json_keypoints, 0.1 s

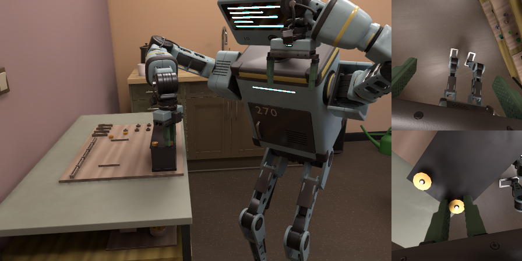R 502 -224 123, 0 0 -100, -99 -11 0, 21. L 401 161 353, 0 0 -100, 0 -100 0, 110. Base. Camera 1254 519 546, -72 -60 -34, -63 78 -3
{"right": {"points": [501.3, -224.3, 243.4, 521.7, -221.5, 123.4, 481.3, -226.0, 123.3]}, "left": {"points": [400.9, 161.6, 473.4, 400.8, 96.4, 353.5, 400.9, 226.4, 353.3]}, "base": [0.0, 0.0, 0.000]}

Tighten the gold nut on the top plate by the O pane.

{"right": {"points": [501.4, -224.4, 243.5, 511.6, -223.9, 123.5, 491.6, -224.1, 123.4]}, "left": {"points": [400.8, 161.5, 473.4, 400.8, 96.3, 353.5, 400.9, 226.3, 353.3]}, "base": [-0.1, -0.2, 0.000]}
